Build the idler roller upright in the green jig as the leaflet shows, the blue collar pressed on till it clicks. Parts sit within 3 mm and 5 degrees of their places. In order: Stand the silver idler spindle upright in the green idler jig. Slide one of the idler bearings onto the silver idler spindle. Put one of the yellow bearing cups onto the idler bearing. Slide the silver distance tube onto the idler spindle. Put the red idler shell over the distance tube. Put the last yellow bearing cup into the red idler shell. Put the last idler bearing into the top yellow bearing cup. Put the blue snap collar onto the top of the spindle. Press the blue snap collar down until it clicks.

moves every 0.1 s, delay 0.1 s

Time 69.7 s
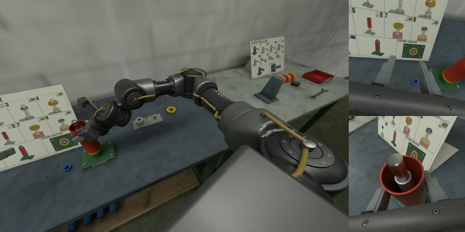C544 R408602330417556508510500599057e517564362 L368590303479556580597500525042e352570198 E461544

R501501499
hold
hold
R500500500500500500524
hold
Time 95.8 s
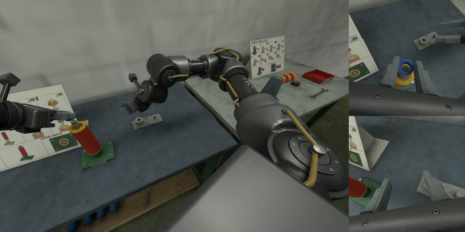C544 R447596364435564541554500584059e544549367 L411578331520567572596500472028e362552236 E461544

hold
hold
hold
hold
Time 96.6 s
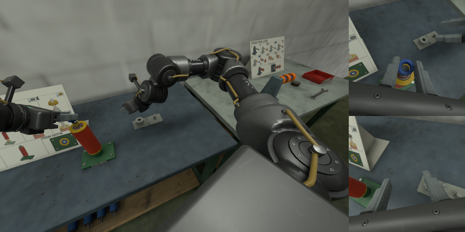C544 R447596364435564541554500584059e544549367 L411579332521566572596500472028e363553237 E461544

hold
L500504499
L501508499
L501513499
L500516500
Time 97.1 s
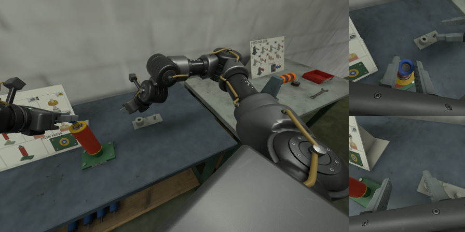C544 R447596364435564541554500584059e544549367 L411580332521566572596500472028e362554237 E461544

L500516500
L500514500
L500508499
hold
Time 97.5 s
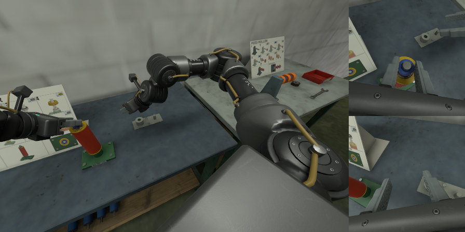C544 R447596364435564541554500584059e544549367 L411586332521566572596500472028e362559236 E461544

L500500500
hold
hold
L500500499500500500510
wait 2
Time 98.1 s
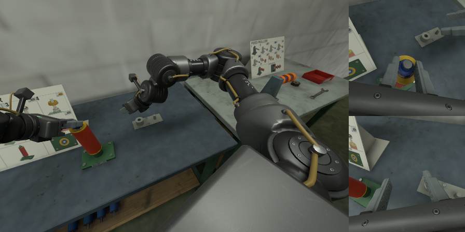C544 R447596364435564541554500584059e544549367 L411587332521566572596500472028e362559236 E461544

L500500500
L500496501
L500490501
L500488501
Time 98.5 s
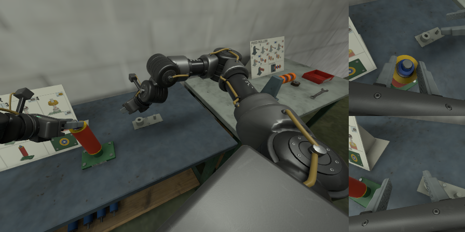C544 R447596364435564541554500584059e544549367 L411586331521566572596500472038e362559236 E461544

hold
hold
hold
L500500500500500500483
hold
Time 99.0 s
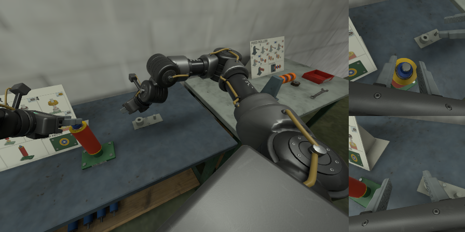C544 R447596364435564541554500584059e544549367 L411583332521566572596500472038e362557237 E461544

hold
hold
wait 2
L500502499
L500507499
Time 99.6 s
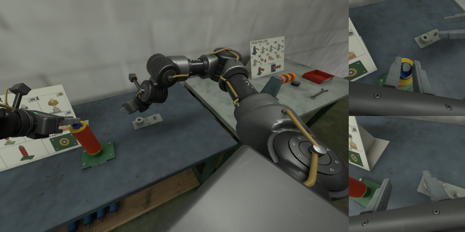C544 R447596364435564541554500584059e544549367 L411583332521566572596500472021e362557237 E461544

L500511499
L500513500
L500515500
L499516500498500500500
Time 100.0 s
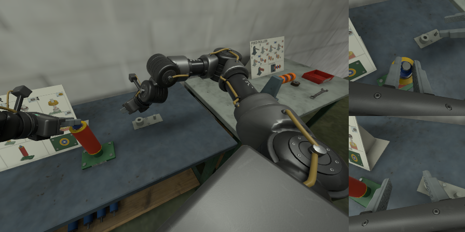C544 R447596364435564542554500584059e544549368 L411585332521565573596500472021e362559236 E461544

hold
hold
L498506500
L498498500
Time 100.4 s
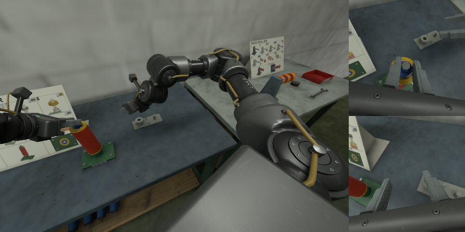C544 R447596364435564542554500584059e544549368 L411585332521564574596500472021e361560236 E461544

L499496501
L500496501498500500521
hold
hold
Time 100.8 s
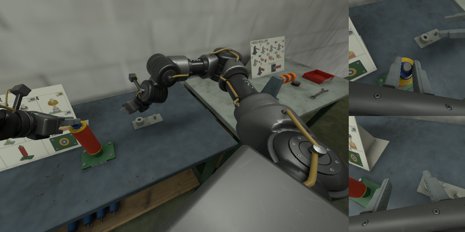C544 R447596364435564541554500584059e545549367 L412584332521566572596500472021e363557236 E461544

hold
hold
L499505501
L500508500
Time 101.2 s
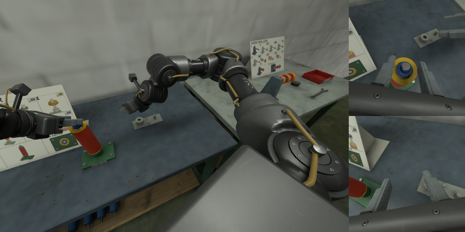C544 R447596364435564541554500584059e544549367 L411584332521567572596500472042e362557237 E461544

L500509499
hold
L500502500
hold
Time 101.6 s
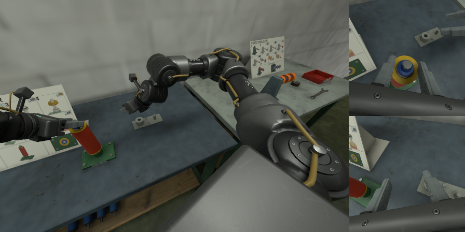C544 R447596364435564541554500584059e544549367 L411586332521567572596500472042e362559236 E461544

L500500500500500500460
L500500500500500500460
L500500500500500500460
L500500500500500500462
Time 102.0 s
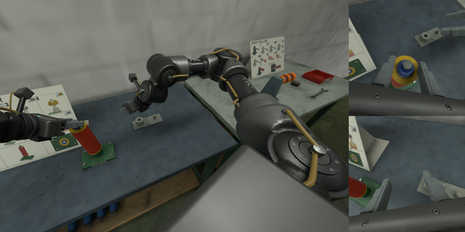C544 R447596364435564541554500584059e544549367 L411587332521567572596500472038e362559236 E461544

hold
hold
L500499500
L500497500
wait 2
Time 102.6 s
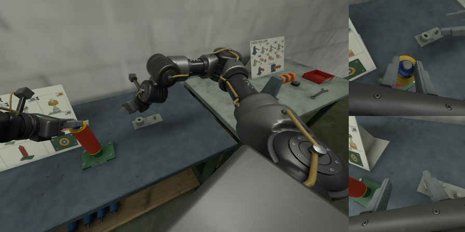C544 R447596364435564541554500584059e544549367 L411587332521567571596500472028e362559236 E461544

hold
hold
L500498499
L500500499501500500525
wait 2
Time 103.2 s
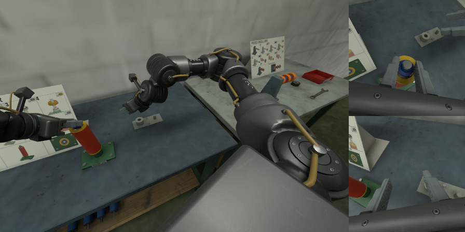C544 R447596364435564541554500584059e544549367 L411587332521567571596499472028e362559236 E461544

hold
hold
hold
L500498498
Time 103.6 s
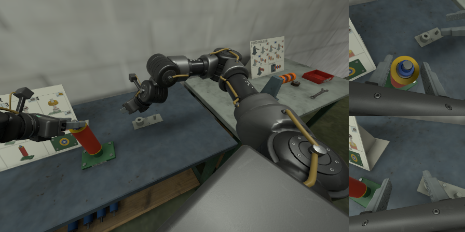C544 R447596364435564541554500584059e544549367 L411587332521566572596500472053e362559236 E461544

L498486491
L494471485500500500517
L485461482
L475460485e490463477
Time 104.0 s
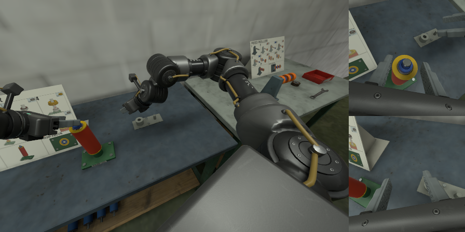C544 R447596364435564541554500584059e544549367 L410580328521566572596500472056e361556234 E461544

L460464493e491466476
L448469500e493472478
L443473505e496482485
L442474506e498482489
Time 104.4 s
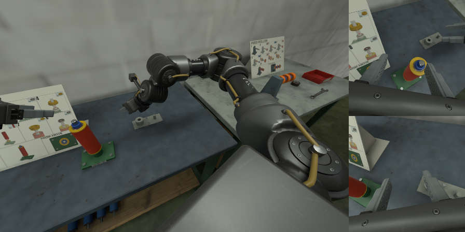C544 R447596364435564541554500584059e544549367 L394566326521567572596500472070e358544226 E461544

L443474506e501482496
L446475505e503478498
L455479504e504476499
L467484503e504480499
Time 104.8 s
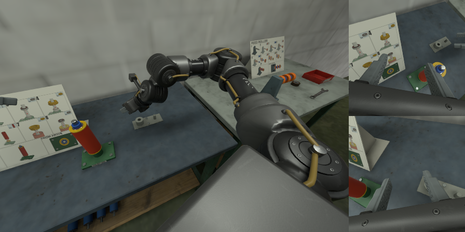C544 R447596364435564542554500584059e544549367 L373557328522566571596499472070e358537223 E461544

L481491502e503488501
hold
hold
hold
